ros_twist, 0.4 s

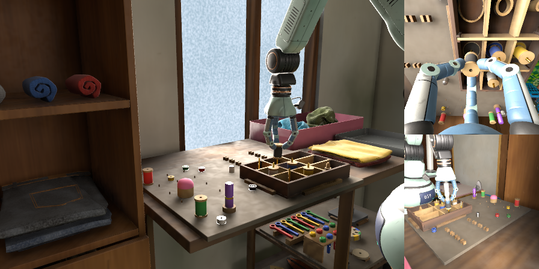R 382 -189 107, 2 -1 -100, -63 78 -2, 23, tips 0 -20 146, 16 9 146, -17 10 146. Base. Camera 1 731 366, 57 -79 -23, -81 -59 -2

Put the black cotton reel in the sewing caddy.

twist: {linear: {x: 0.001, y: 0.001, z: -0.081}, angular: {x: -0.01, y: -0.02, z: 0.00}}
gripper: {position: 0.008}
thumb: {thumb_x: 0.000, thumb_y: 0.000, thumb_z: 0.000}
index: {index_x: 0.000, index_y: 0.000, index_z: 0.000}
middle: {middle_x: 0.000, middle_y: 0.000, middle_z: 0.000}
cmd_vel: {linear: {x: 0.000, y: 0.000}, angular: {z: 0.000}}
